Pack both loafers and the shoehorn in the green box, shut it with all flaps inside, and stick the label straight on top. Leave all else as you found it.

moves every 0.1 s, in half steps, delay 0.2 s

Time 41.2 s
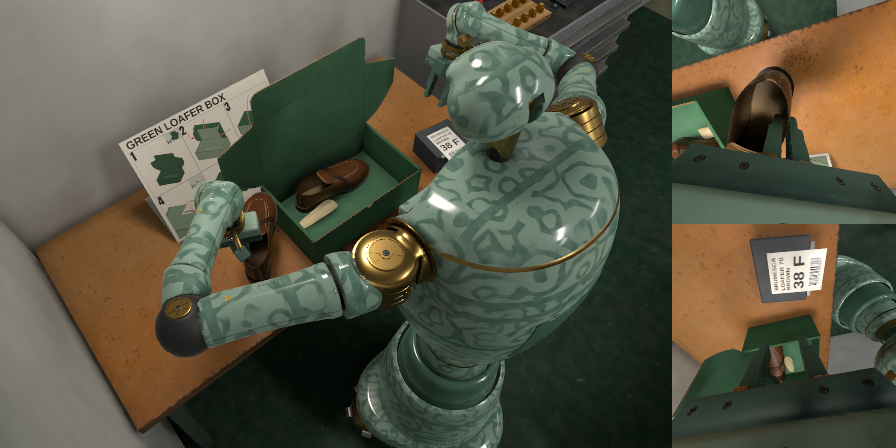C556 R564743510476595481564500423039e642712498 L450760406505600505402506483007e444689332

L578488576501538498500
L577494577501538498500
L575500579501538498500e507496609
L574502580501538498500
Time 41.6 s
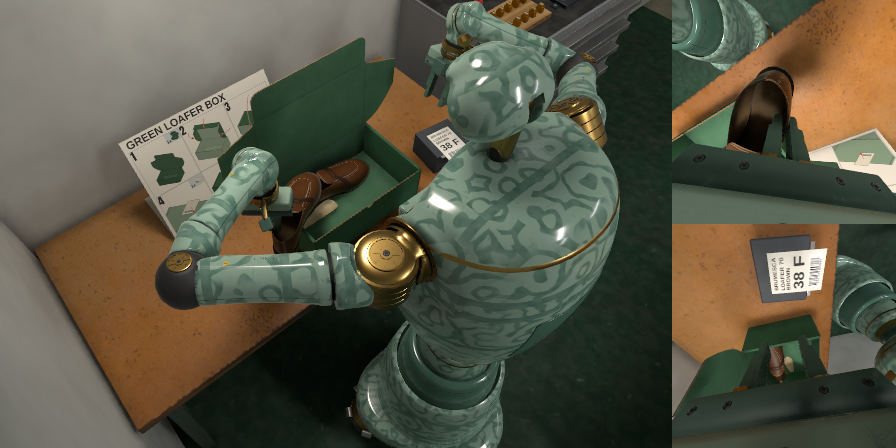C556 R564743510476595481564500423039e642712498 L467756422507600503401507511007e441688352

L572504579500536500500
L568506575501536498500
L562508570501536498500
L554508564501534498500
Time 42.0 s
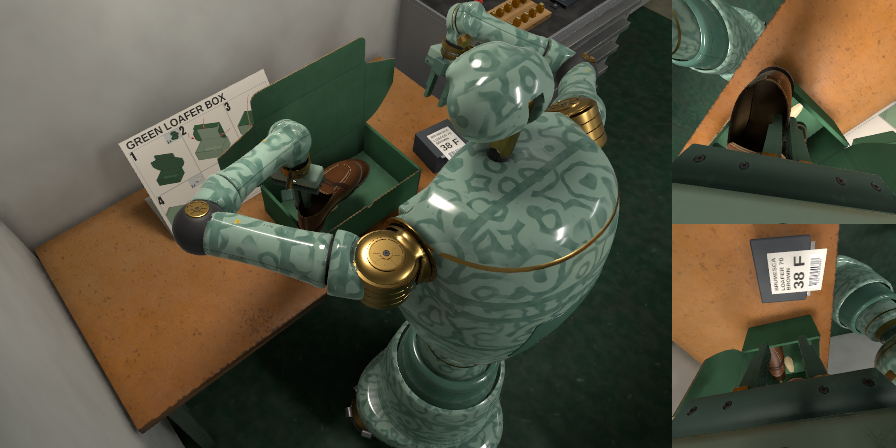C556 R564743510476595481564500423039e642712498 L483757439507600499408507538007e445688377

L546508558503532497500
L536508547503526497500
L526506534503518500500
L515502517503510500500
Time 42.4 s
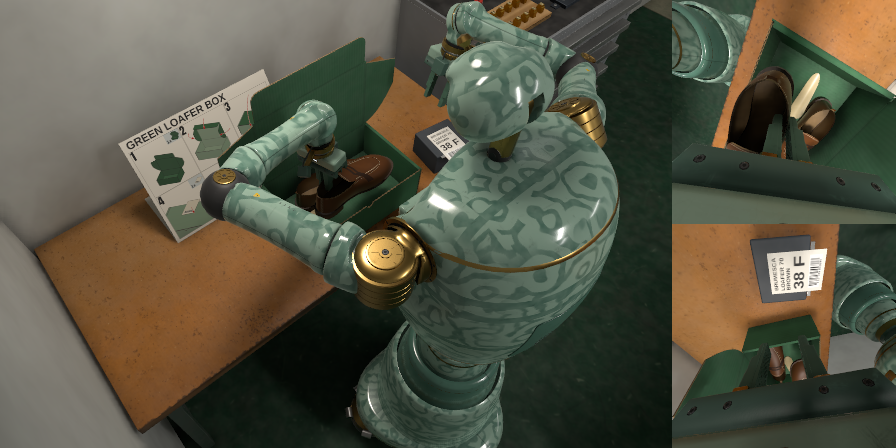C556 R564743510476595481564500423039e642712498 L495759453507600496421508561007e453691394

hold
hold
hold
L497514500500500497500
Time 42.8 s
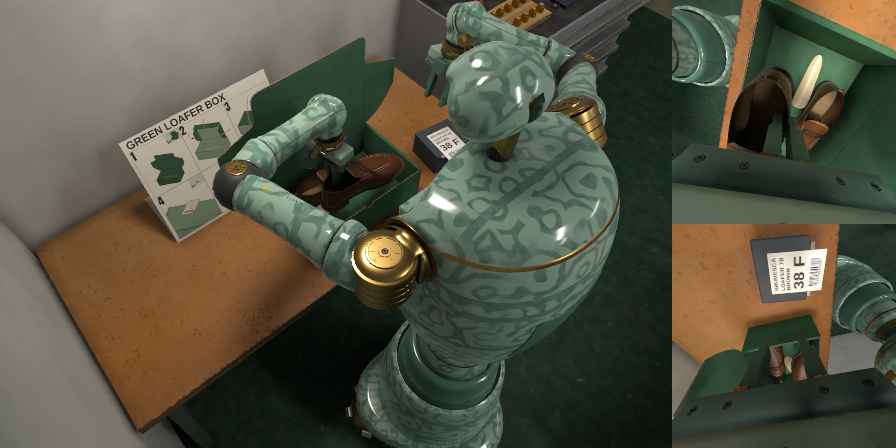C556 R564743510476595481564500423039e642712498 L499760457506600496427507568007e456692399

L494534501
L493554502
L494564501
L497570500
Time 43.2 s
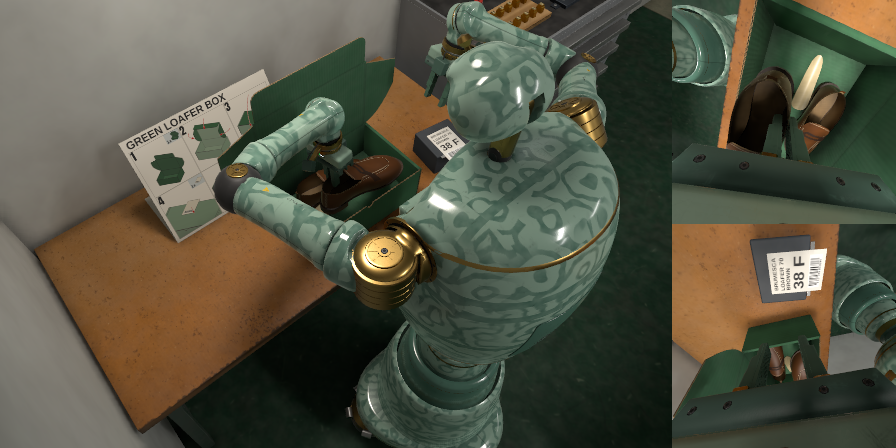C556 R564743510476595481564500423039e642712498 L498764458507600496427508568007e456695399

L500570500
L501562498
L500552497
L500542497
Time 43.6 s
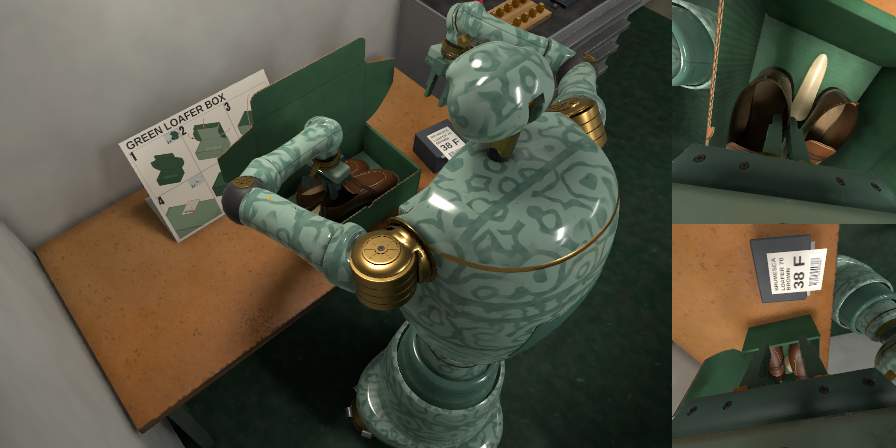C556 R564743510476595481564500423039e642712498 L497779458507600496427508568007e458705399

L501534498
L502522501
L502516501501500498523
hold
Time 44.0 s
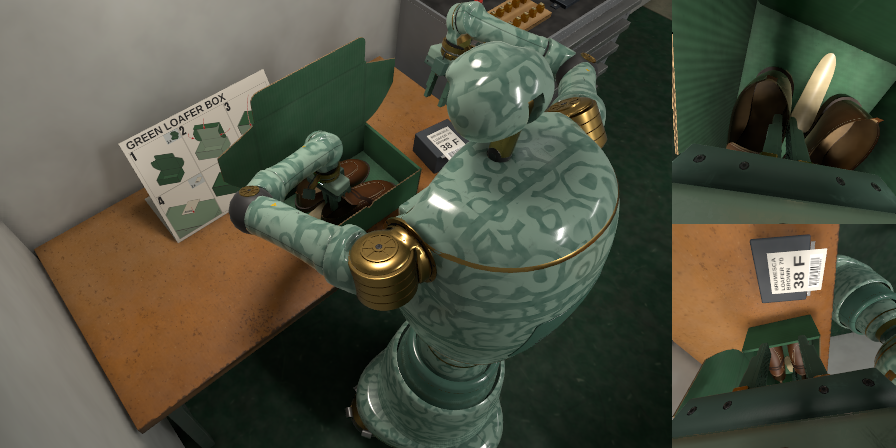C556 R564743510476595481564500423039e642712498 L497790458507600496427508568007e460711399

hold
hold
hold
hold
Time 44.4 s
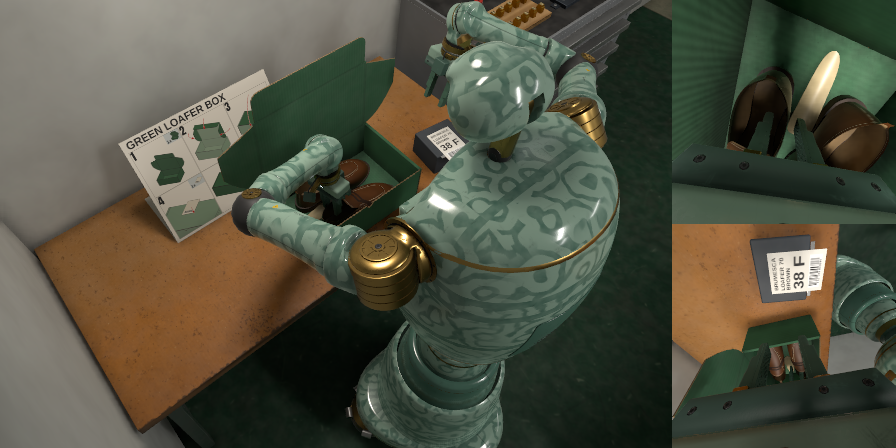C556 R564743510476595481564500423039e642712498 L497792458508600496427508568030e461713399

L500496497
L498476496
L494450495
L491426492
L484412487501500498500
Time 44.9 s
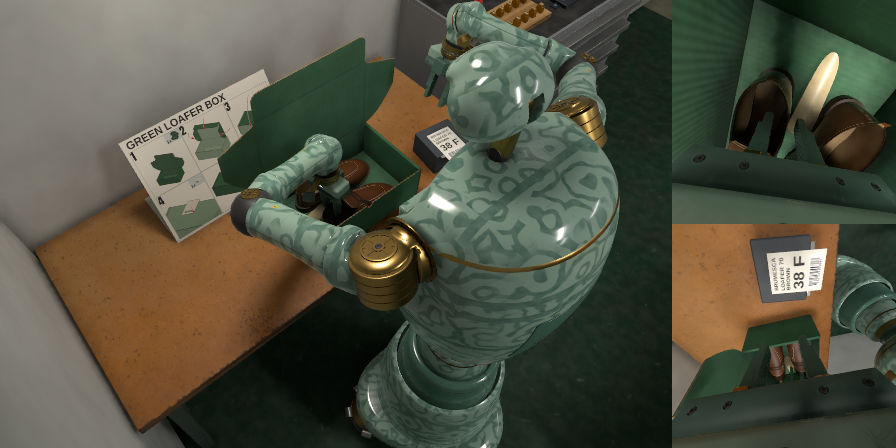C556 R564743510476595481564500423039e642712498 L497790458508600497427508568030e460712399

L474412479505502497500
L460418470507504495500
L447426460509504492500
L440432457510504490500
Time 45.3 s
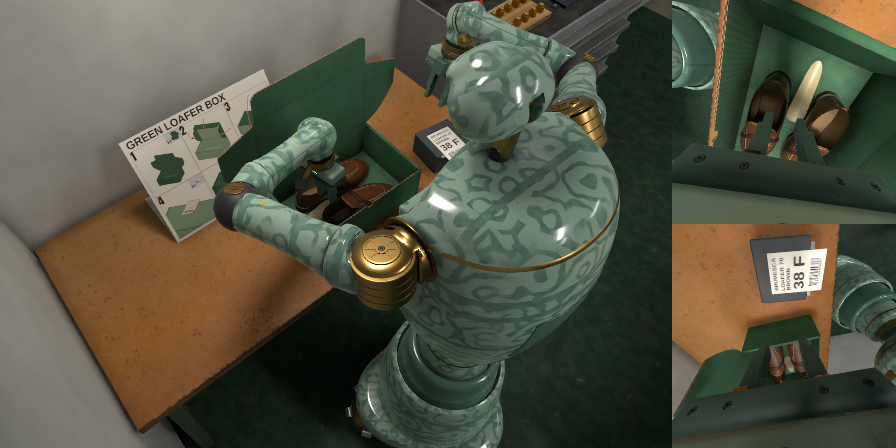C556 R564743510476595481564500423039e642712498 L493773455509600499427507568030e454701394

L437436454512504489500
L437436454512504489500
L436436456512504489500
L433436459512504489500
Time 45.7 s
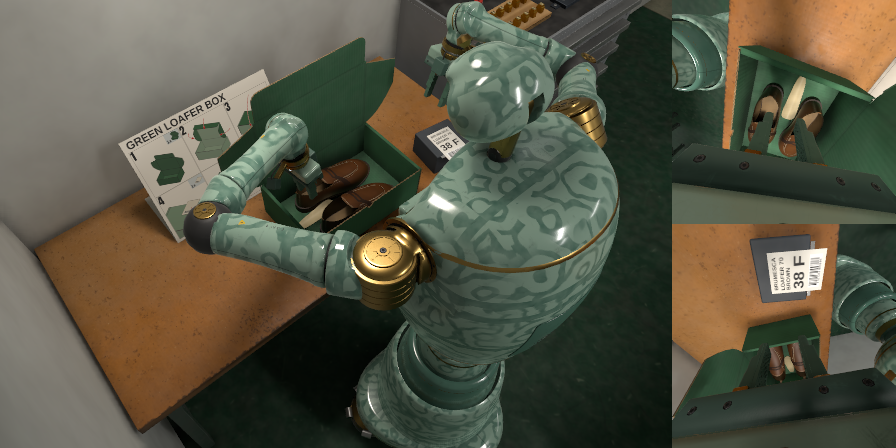C556 R564743510476595481564500423039e642712498 L481758446515599507430506571030e445694376

L432436466512504492500
R499496502 L429434473512504492503
R493482515499500502500 L427436482509502492500
R485464531496500505500 L426436489509502492500
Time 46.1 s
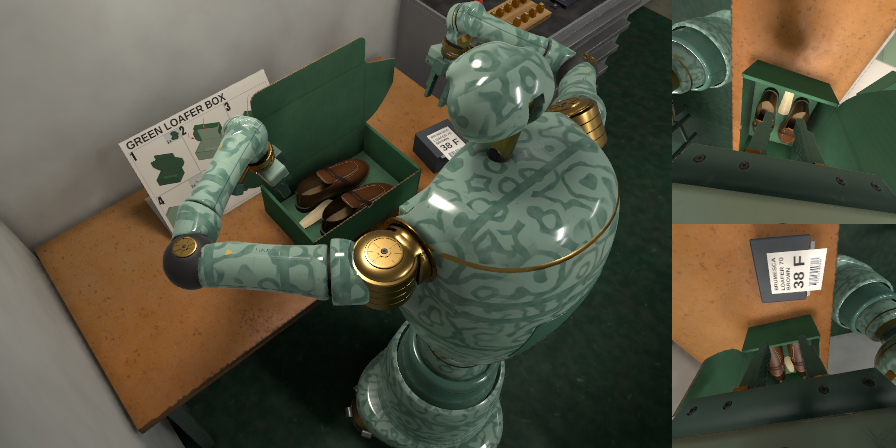C556 R564743510476595481564500423039e642712498 L467744438523596515432504573030e441690358

R477444548494500508500 L424436495509504492500
R471430561494500508500 L423434500508504493505
R469424567494502508500 L422434504508502493500
R469424567492502509500 L424438505508502493500
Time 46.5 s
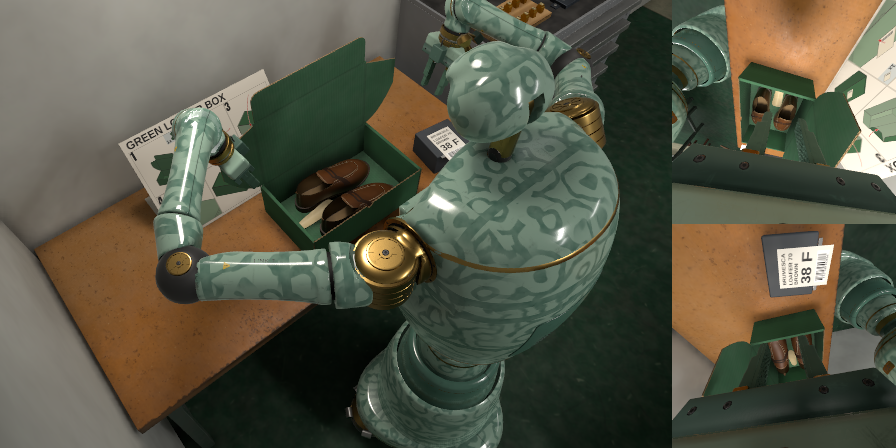C556 R561736517473594478564500423039e637710501 L450730435529593522434503575033e441687351

R464432561492500509500 L436450510509502495500
R457446550495500509500 L452466521509502495500
R443476529495500509500 L479496539507502495500
R433504510497500507500 L502522555507502495500
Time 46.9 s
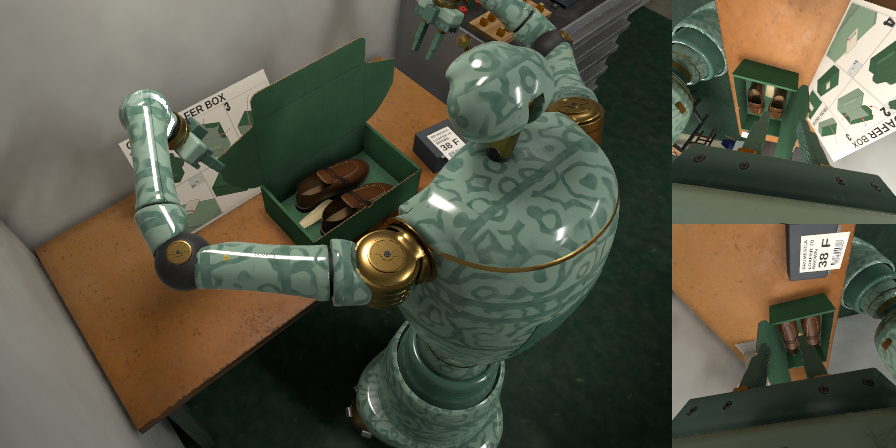C556 R554720531467590472564500423039e624701506 L434717437535590527436502577038e441683356

R437518498496502505500e444520496 L514532553505500497500e505512535
R452520492499502504500 L515528538504500498500
R476514491 L513514518
R494504495
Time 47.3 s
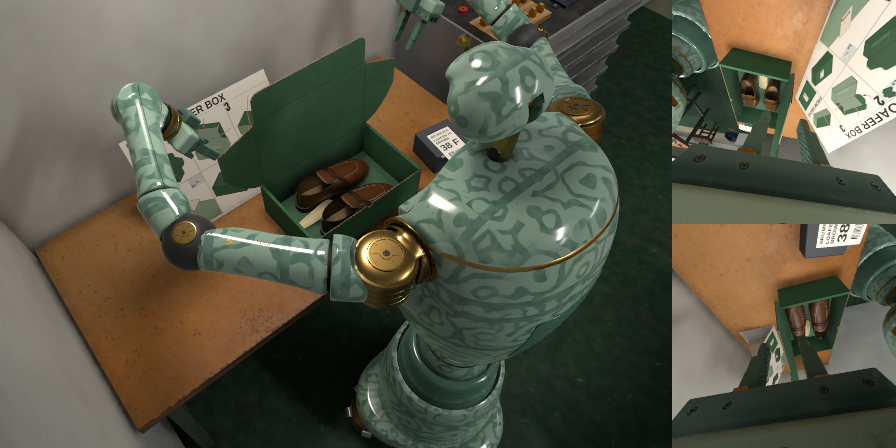C556 R541719535462587469564500423039e610700507 L433719447539587530437501578038e442684365

R500500497500500500500 L503500500
L500500500
hold
R498502499 L502502501
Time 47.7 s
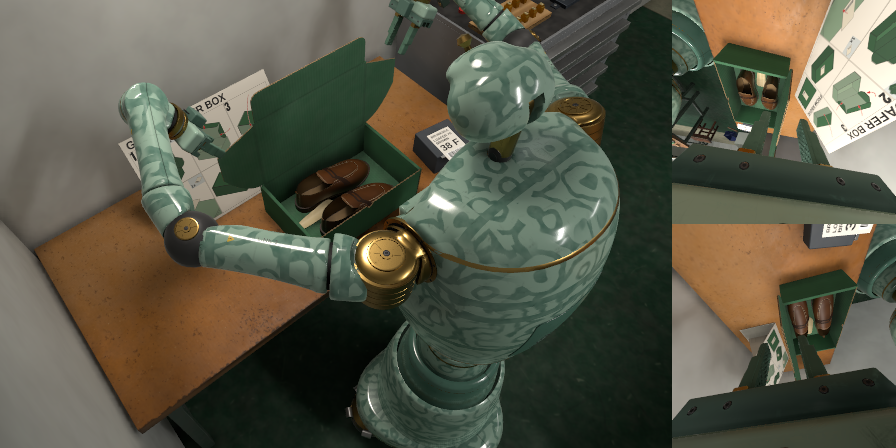C556 R538721534461587469563500423039e607702506 L434721449539587531437500578038e442685366

R491520492 L509522508
R483538483 L519542515
R478548480 L521550519
R478546482 L519548518500498500500
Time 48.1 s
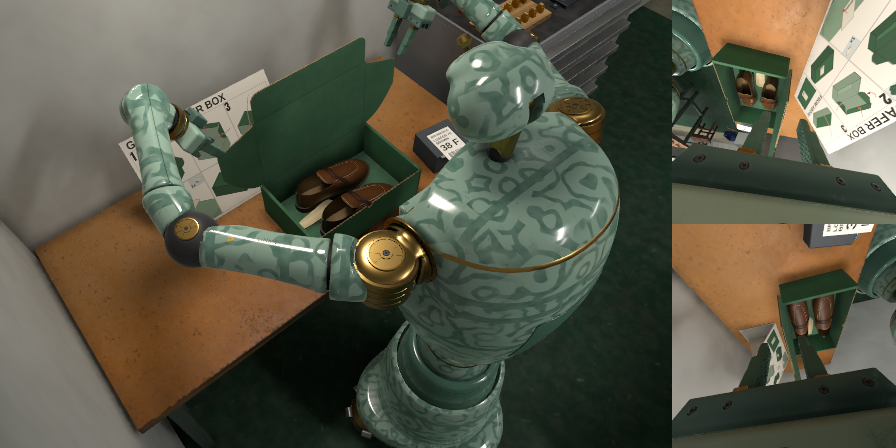C556 R537722533461587469563500423039e607703506 L435723450539587531437500578038e442686367

R481538485 L517542514
R486530486 L517534511
R493518492 L509518508
R498506496
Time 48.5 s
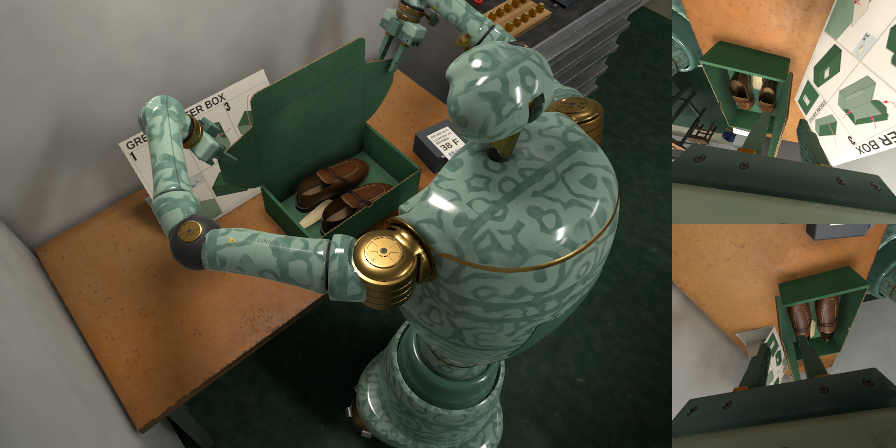C556 R532732530461587469563500423039e605710504 L439734454539587531437501578038e443691368

hold
R501498498500500500461 L500498497500500500462
hold
hold
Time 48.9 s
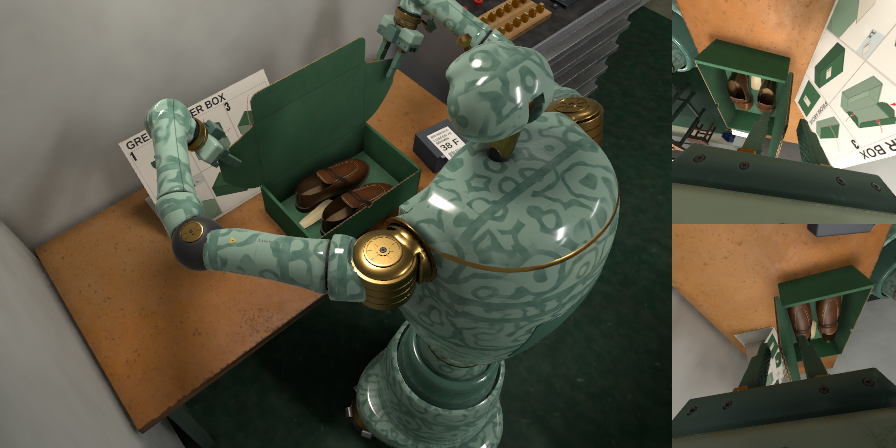C556 R531735529461587469563500423039e605711504 L440736455539587531437500578038e443693369

hold
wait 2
R501500498500502500500 L503498497502498501500
R508500491502516501500 L509498492502484501500
R512500482503530503500 L515500484502470501500
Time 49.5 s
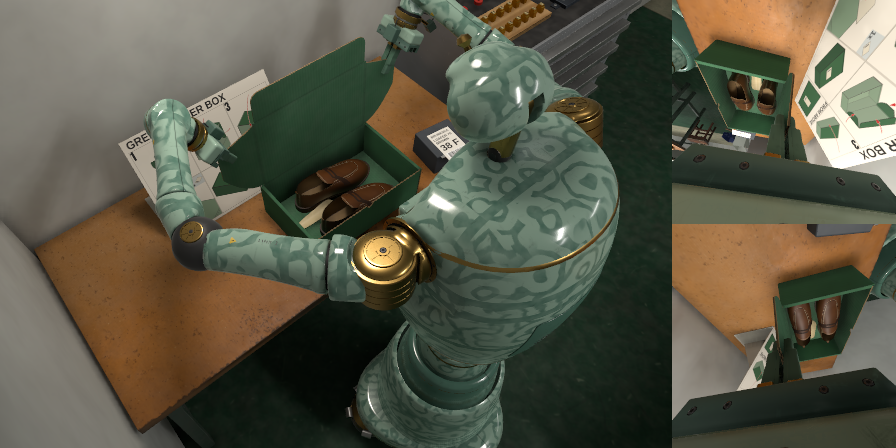C556 R531735529461587469563500423002e605711504 L440736455539587531437501578002e443693369

R516500477503536503500 L522500479503464503500
R516500474502538504500 L522500479502462501500
R511500473502538504500 L522500482502462501500
R510500475500538503500 L523500485502464501500
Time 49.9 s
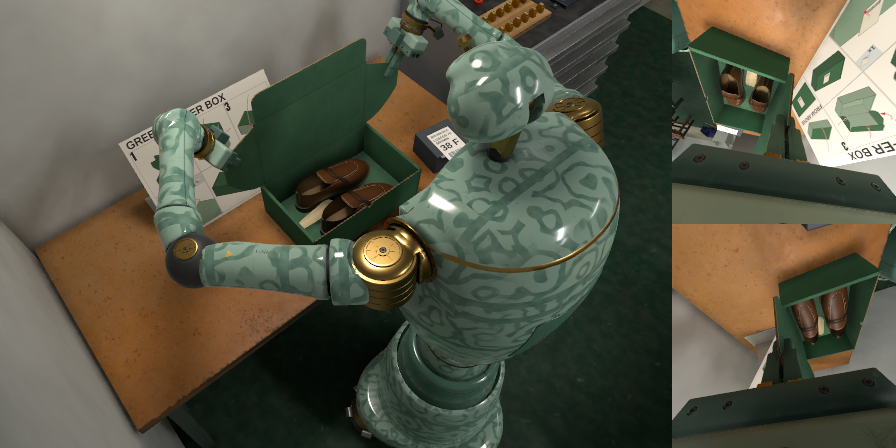C556 R533735526455587478548502412002e614715503 L443736452531586540423498564002e442693359

R509500473500538503500e537516489 L524500486501464498500
R506500474502538504500 L526502487501462498500e501486470
R504502473502536504500 L526502487501462498500
R503500471502536504500 L526502490500464500500
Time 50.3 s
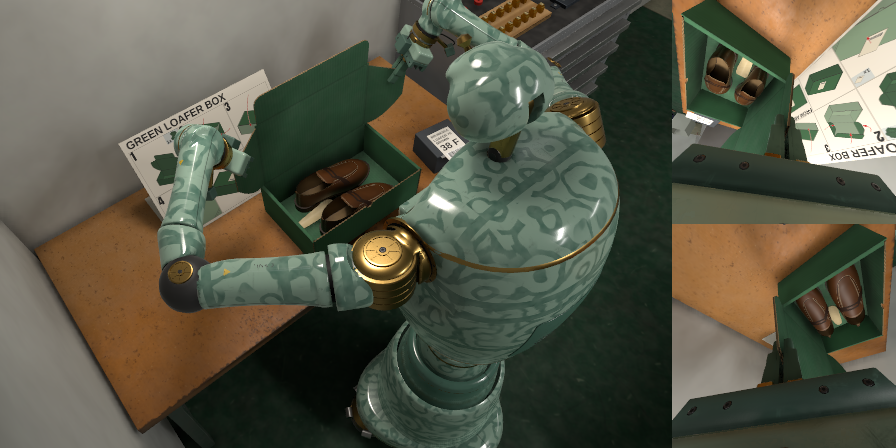C556 R535735520449586493521504402002e625718501 L447736449518585549409496540002e441692349

R501500473502536504500 L526502493500464500500
R500500472502536504500 L526502493501464498500
R497500472502534504500 L528504494501464498500
R497500472502534504500 L527504496501466498500
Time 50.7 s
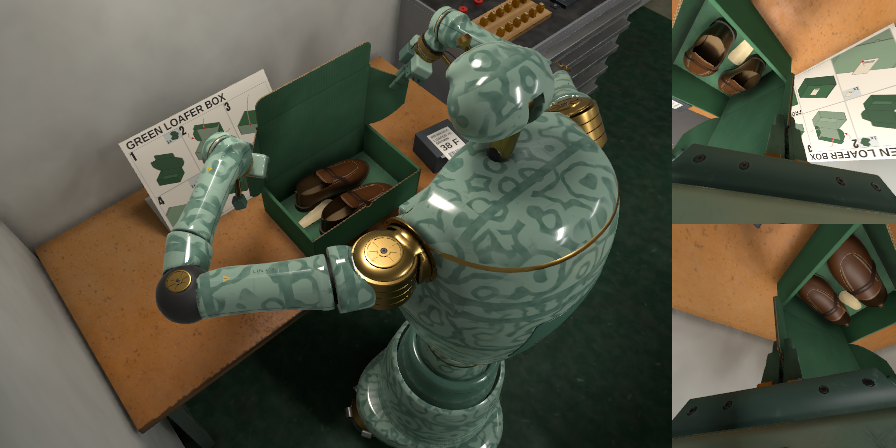C556 R536736515447584509492505400002e630720499 L453737447502583555401495512002e442690344

R497502469503534505500 L529506495503466500500
R498504468505534509500 L531508494506466502500
R498506468507532511500 L531510494506468502500
R495506468507532511500 L531510497507468501500
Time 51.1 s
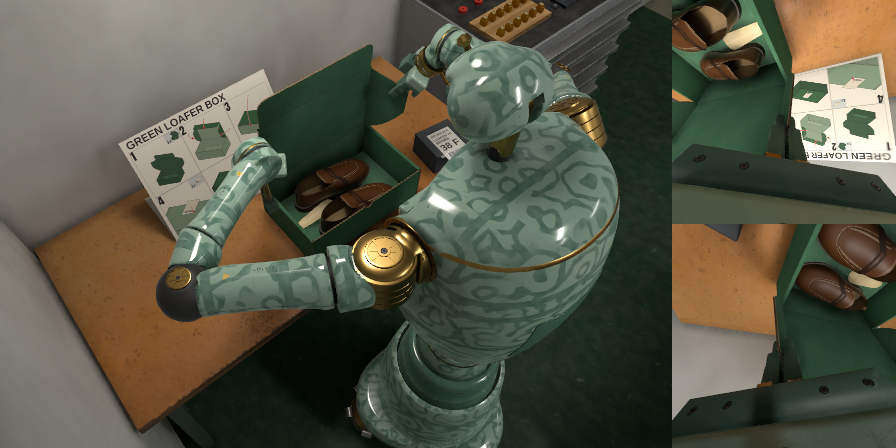C556 R536737509448582524464505407002e631720499 L458737446486581557402495483002e442690345

R494506469507532511500 L530512498507468501500
R493506471507530511500 L528512500507470501500
R490506471506530512500 L529512503508470499500
R490506471506530512500 L529514503510470500500
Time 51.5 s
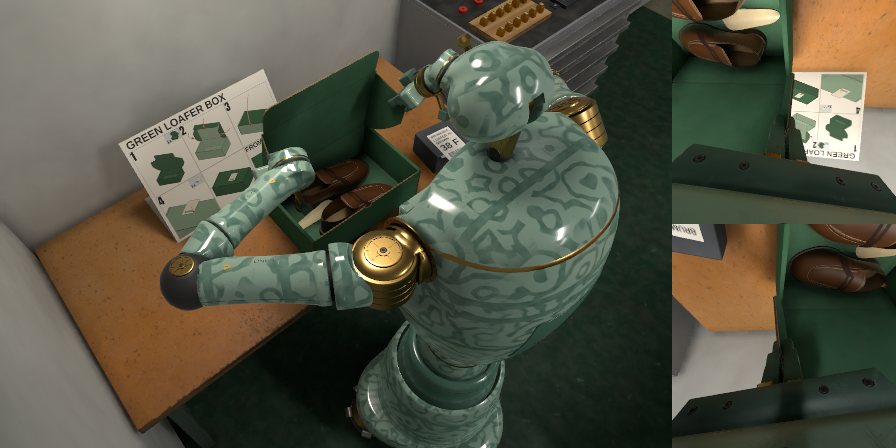C556 R536739503451577541440504420002e627724497 L464739445469575558410496457002e441693352

R492512468510526516500 L530518498513472503500
R498518468515520517500 L529524493517478508500
R508524468521510519500 L527530486518490512500
R514530470525500517500 L524536480519500518500e511548509
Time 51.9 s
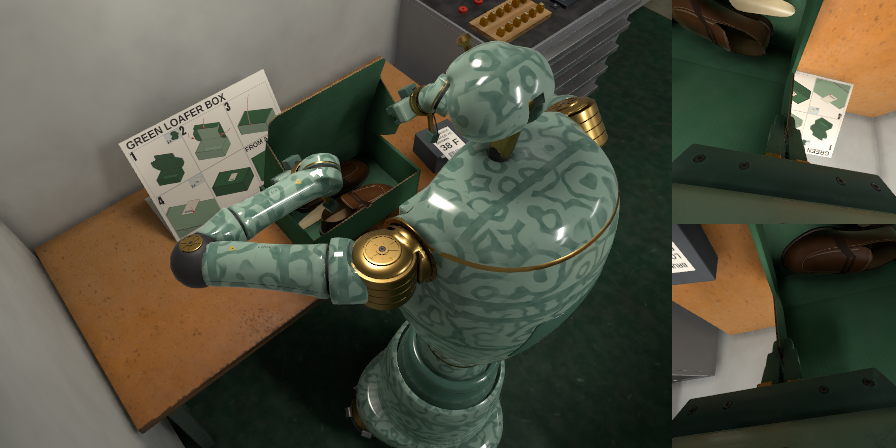C556 R535741497456570556421499438002e619731494 L470742445454568556424501436002e443698364

R517534473526494516500 L523540478518504519500
R517536475526492516500 L520542478516506521500
R517538475527492514500 L518544478517506524500
R516540477526492513500 L515544479514506524500e521560481
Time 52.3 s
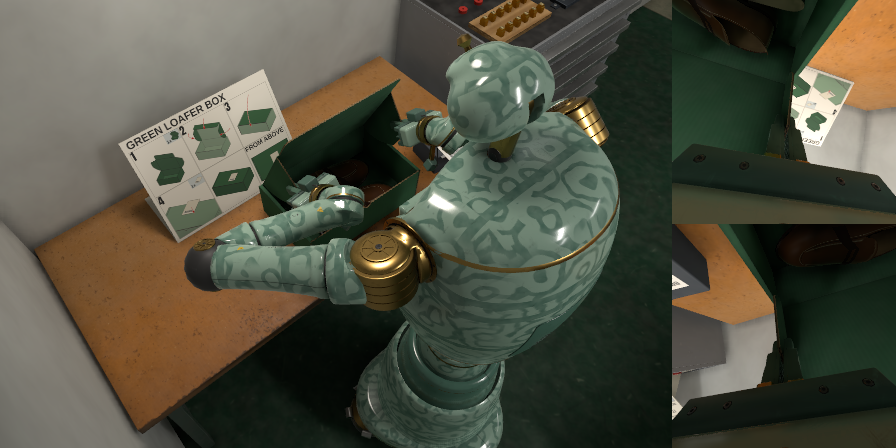C556 R537747492449552569418496443002e626737489 L475748441443551565427505432002e445709367

R515542481527492511500 L512546482514506524500e522560476
R514540483525492510500 L511544483514506524500e521552481
R508526486515494504500 L509530489505504517500e515530491
L505514497497502507500e507510498
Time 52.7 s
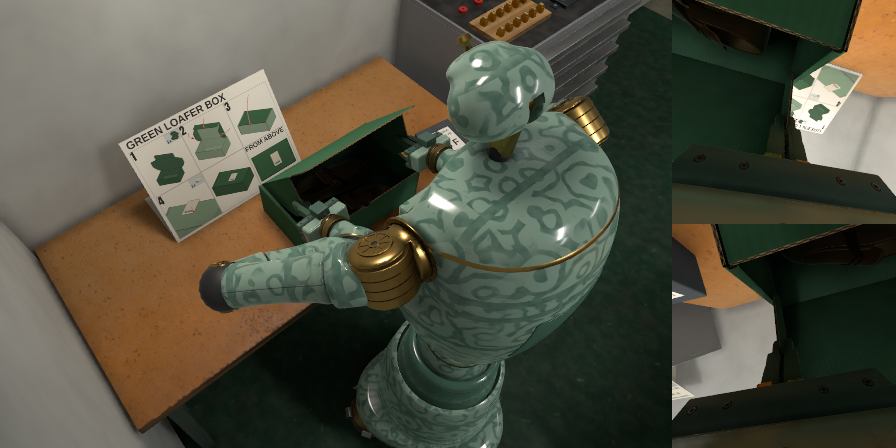C556 R541756489441529576421498439002e634738486 L477757437439529574424504435002e450722362

hold
R497504495
hold
R497504495499496494528
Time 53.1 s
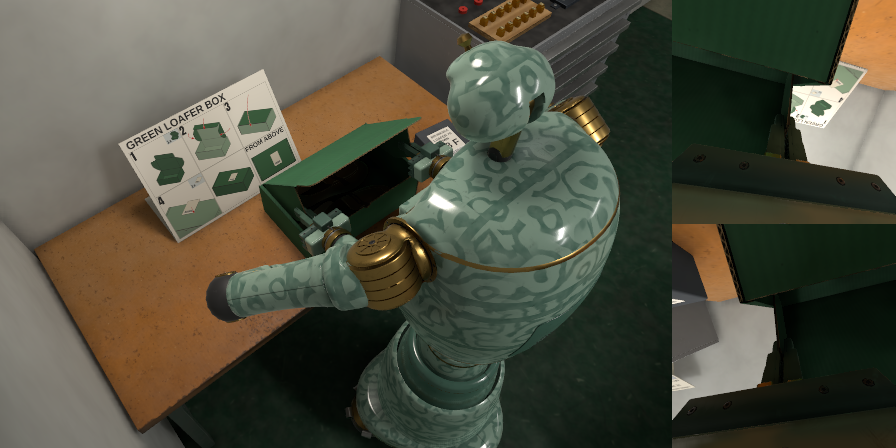C556 R543759488440521577421499438002e635739485 L478760435438521576423503436002e451725360

hold
L503506500
hold
R503498500
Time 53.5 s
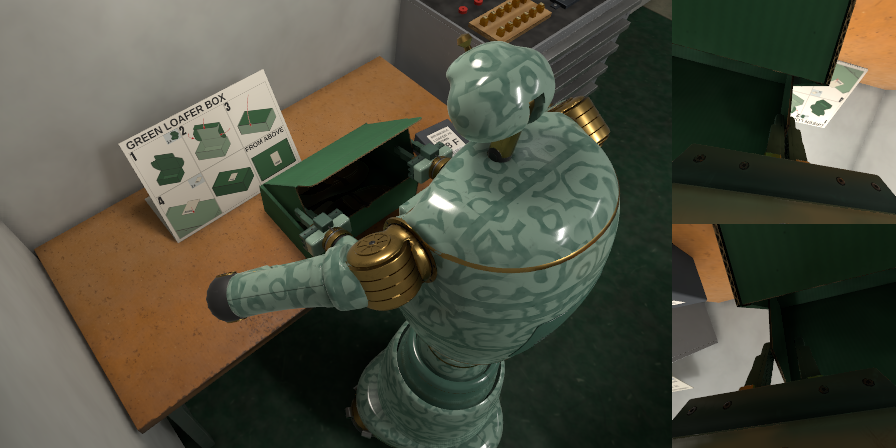C556 R542759487439522576422500438030e635739485 L478760435438521576423502437002e451726361

R513494487
R525492472
R534488461
R538488459502498501480
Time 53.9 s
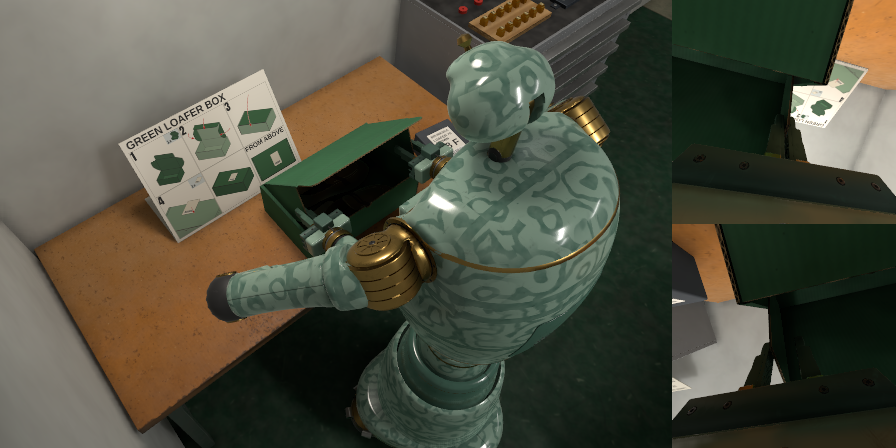C556 R543759486439523576422500437030e636739485 L478760435439521576422502437002e451726361

R540504473512494504500
R539520493521488506488
R531522515519478502500e537444530
R522514530515472494500
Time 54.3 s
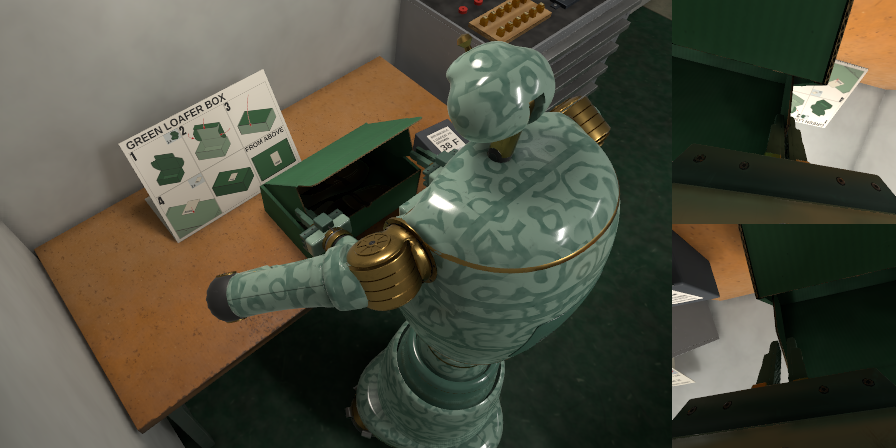C556 R551758478437520575424502436010e642739481 L478760435439521576422502437002e451726361

R506506543510470488500
R495498550505468484500
R486486556502468478500
R478476556499468476500
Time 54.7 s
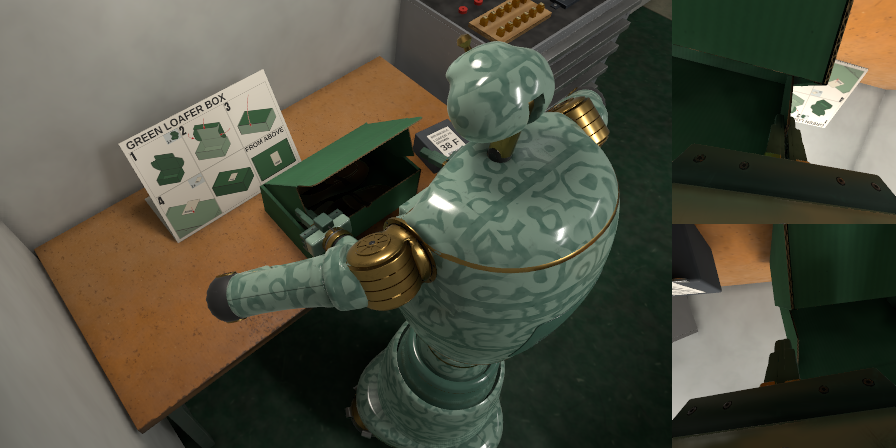C556 R555761484424513564437512423000e650725488 L478760435439521576422502437002e451726361

R469466555497470475500
R463458550496472473500
R455446540494474472500
R451438529494476472500
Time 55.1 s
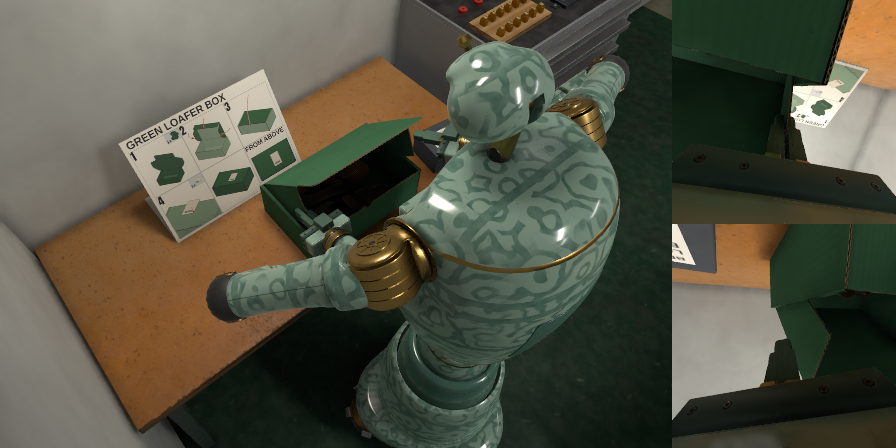C556 R551756495415526545459521411000e657707492 L478760435439521576422502437002e451726361

R446430516495478471500e465438531
R446428503498480470500e447426537
R445426492498482470500e433418536
R442424479498482468500e420404533
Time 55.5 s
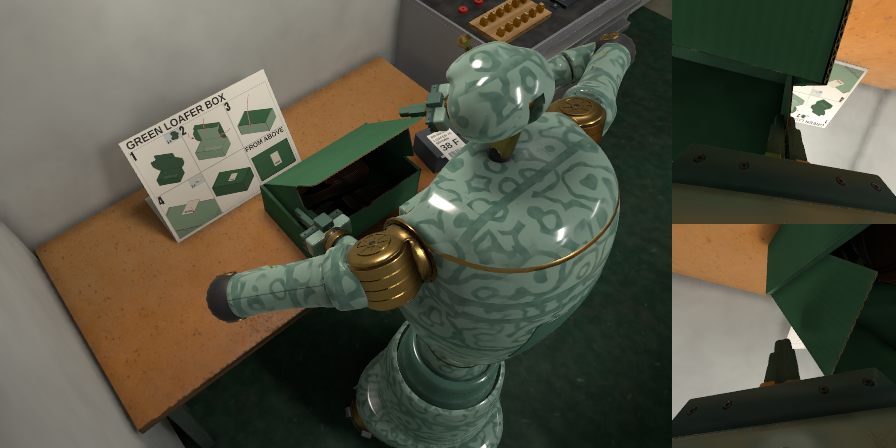C556 R540743501415545528481523405000e654695496 L479760435439521576422502437002e451726361

R439426464499482466500e406396524 Le500500503
R441432452500482464500
R444440439502482466500
R447448426502484466500
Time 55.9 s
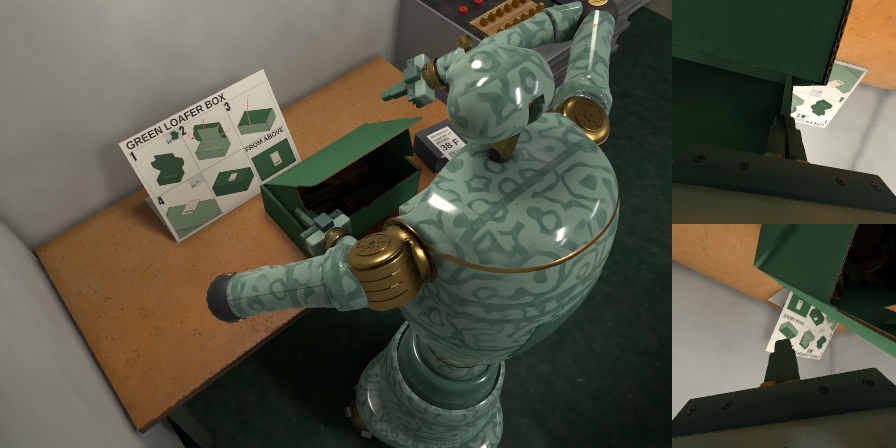C556 R527727497424564516500525403000e637675503 L479760435439521576422502437002e451726361

R451460417502484468500
R455470410503484471500
R460482403503484474500
R465492400505486478500
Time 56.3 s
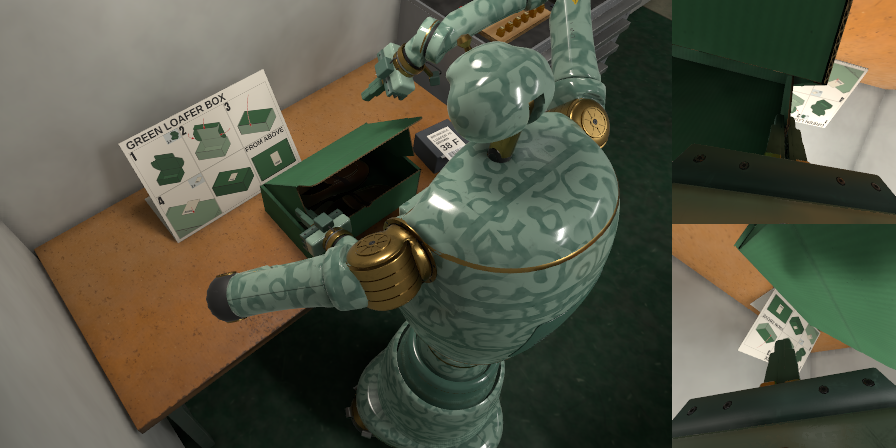C556 R516716481441580509519525405000e614654500 L479760435439521576422502437002e451726361

R474504405504490483500e415458449
R485518413502492488500e430470453
R502528434501494493500
R518536455
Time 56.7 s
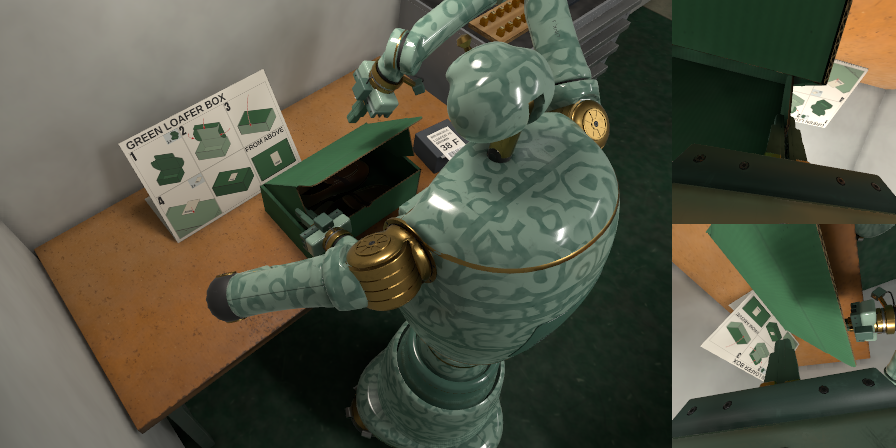C556 R508715460455589506533523408000e593642490 L478760435439521576422502437002e451726361

R524540470
R523542475
R518544478
R513546484
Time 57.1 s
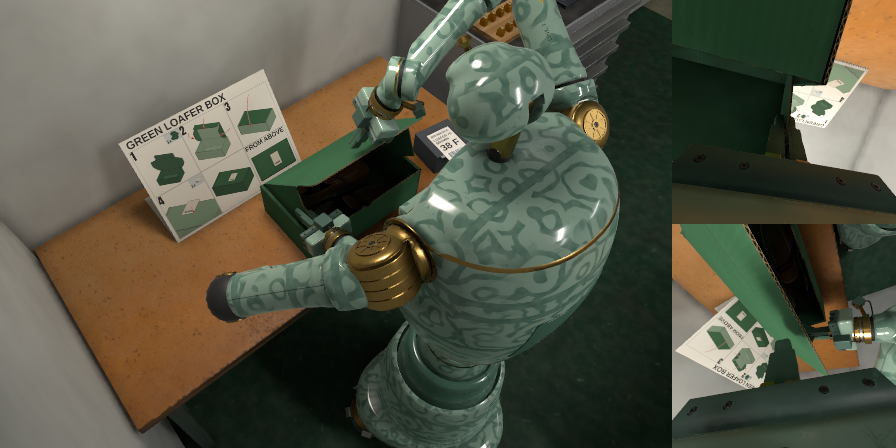C556 R511722449458591506536523410000e585640485 L479760435439521576422502437002e451726361

R509552489
R507558495
R502554501
R495546509
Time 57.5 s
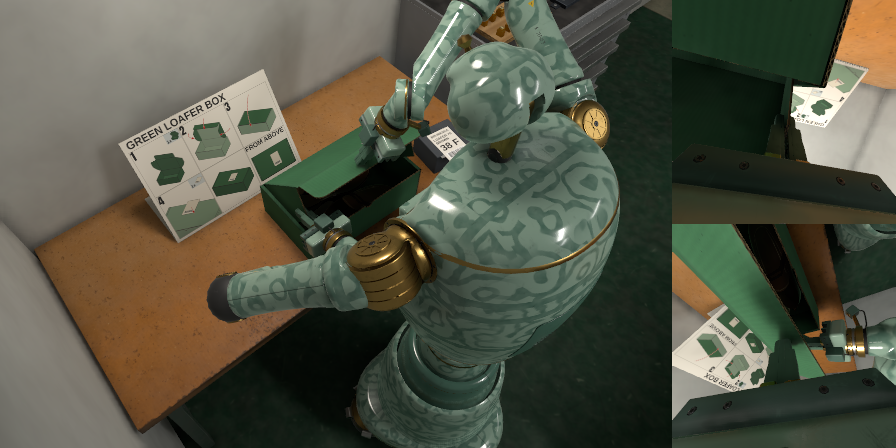C556 R514731445458590506536522409000e581643485 L479760435439520576422502437002e452726361

R495530509500500500500
hold
hold
R497516510
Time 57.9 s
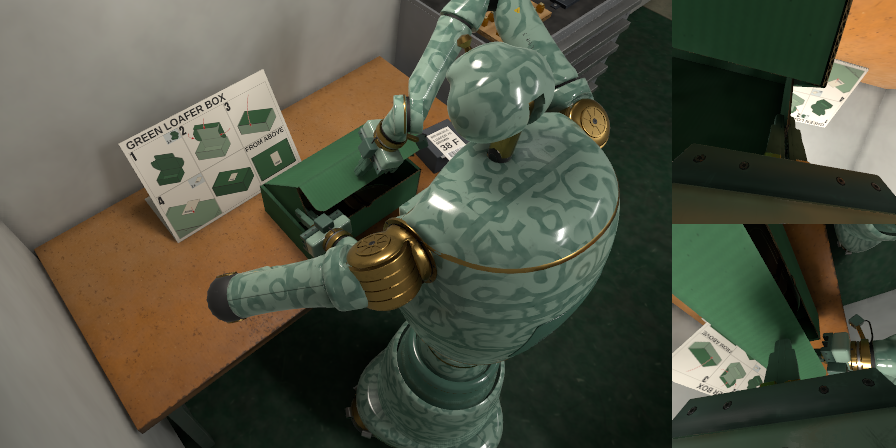C556 R513740446457590505536522409000e577649486 L479760435439520576422502437002e452726361

R492526517
R491526518
R493520515
R498506506
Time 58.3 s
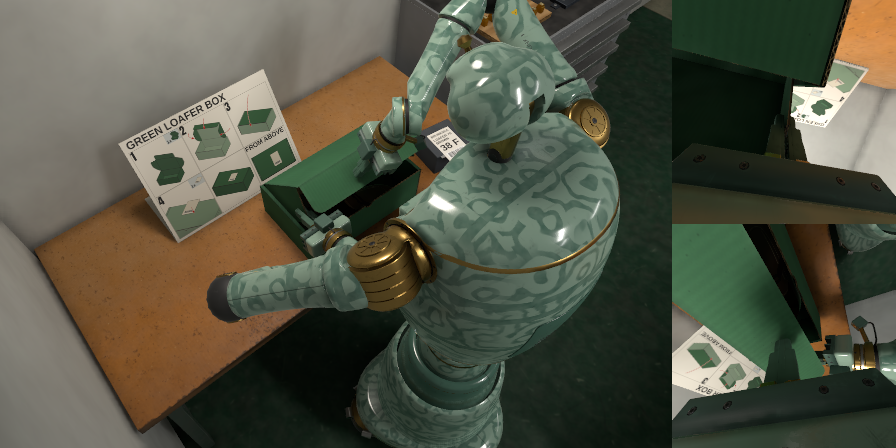C556 R512742447457590505536522409000e576651487 L479760435439520576422502437002e451726361

R505494497
R508486493
R508486493 L499502502493500499524
R504492498 L500502500
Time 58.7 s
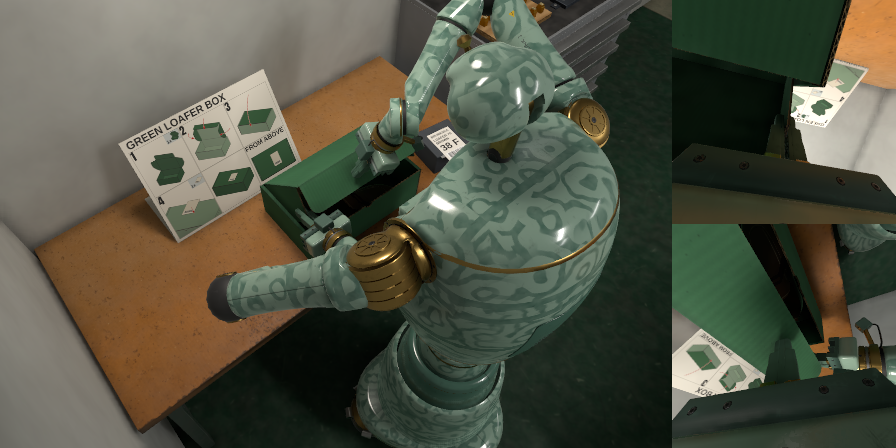C556 R512743447457590505536522409000e576652487 L479760435439520576422502437002e451726361

L504500495e505508491
L514496483e510520478
L524492470e513524474
L533488460e514524476
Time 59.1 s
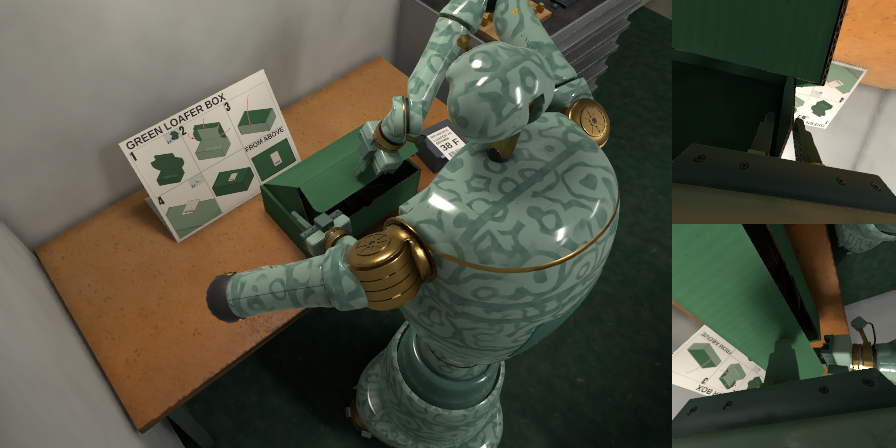C556 R513741446458590505536522409000e576650487 L479761435439522576422500437026e452726360

L527490457500500500483e514522470
L485510462501498498500e494490459
L436530471501496496486e475454449
L409536491494500485500e464424443
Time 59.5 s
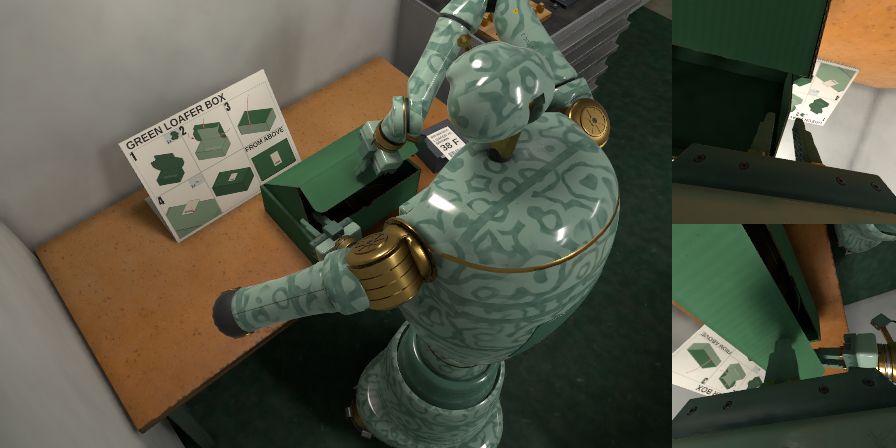C556 R513741446458590505536522409000e576650487 L485758427439523576422500437014e454731354

L406530511484506475500e463410447
L414514531480510471500e467404461
L419502543475510470500e475408477
L428490555475510470500e479416494
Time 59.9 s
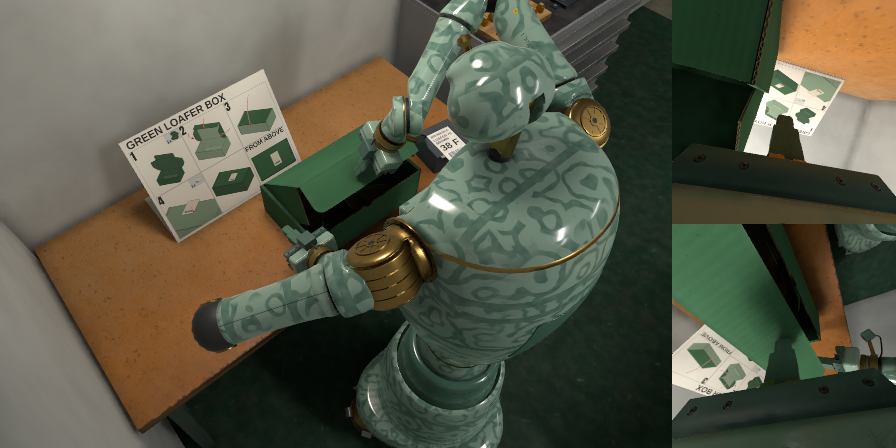C556 R513741446458590505536522409000e576650487 L468765425442533575422505437000e448717343

L436482567475512470500e483426512
L446476577475512470500e485434534
L456472583477512471500e488434557
L471472587477512471500
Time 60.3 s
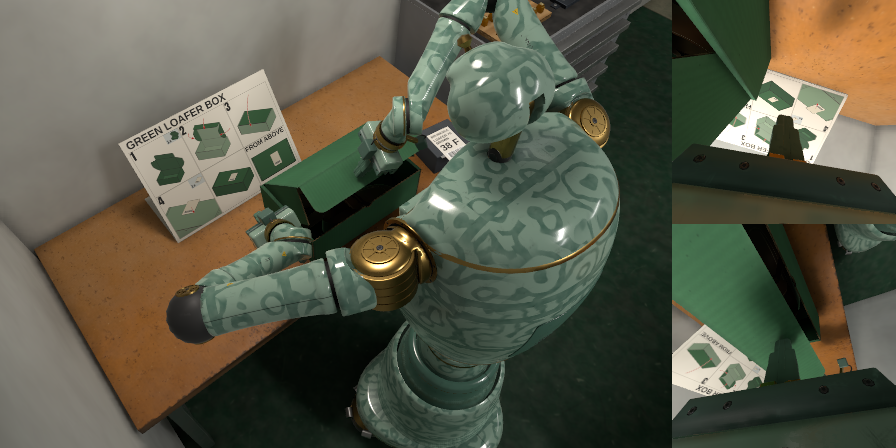C556 R513741446458590505536522409000e576650487 L451764436457556571419511442000e443700341

L484472590475510470500
L500478590475510470500
L512486590474510471500e519456610
L532498588473508473500e526488611
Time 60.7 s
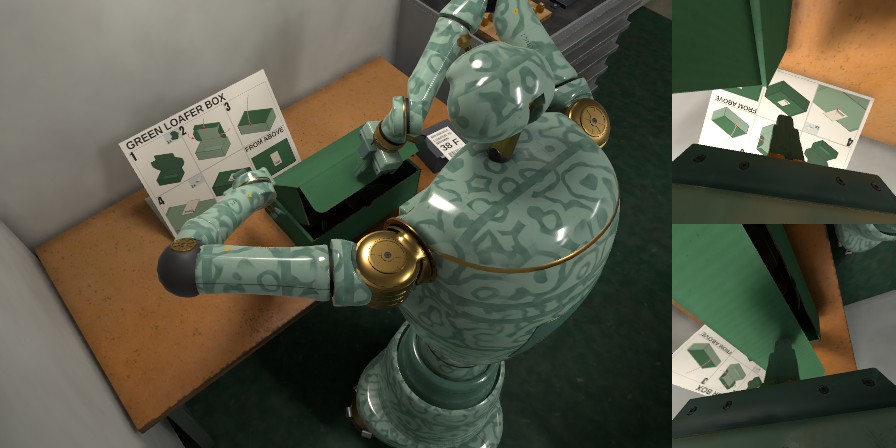C556 R513741446458590505536522409000e576650487 L444759455477575562418518446000e441685357

R499500504 L550510584474506471500e533510612
L565524578474506471500
L575532573473504473500
L579540564473504473500
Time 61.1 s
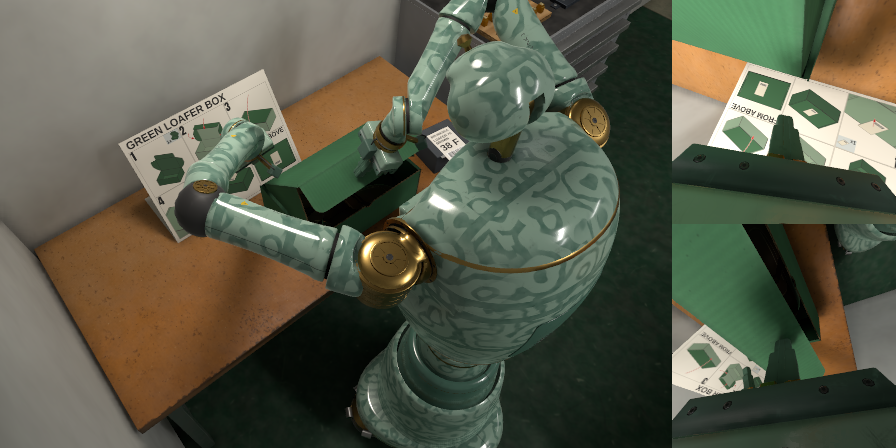C556 R513741446458590505536522409000e576650487 L449758474496588547419525447000e447681381

L578546556474502474500
L570548541478502477500
L557548528481502482500
L535546510490500490500
